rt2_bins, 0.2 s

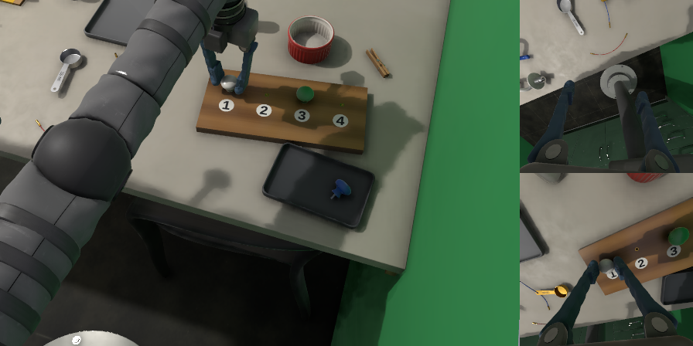R 722 -116 47, 0 0 -100, 12 -99 0, 30. L 414 110 198, 0 0 -100, -33 -94 0, 124. Camera 275 -446 710, 41 24 -88, 51 -86 0

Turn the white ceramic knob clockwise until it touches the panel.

0 128 128 128 128 128 67 200 128 128 128 128 128 128 0
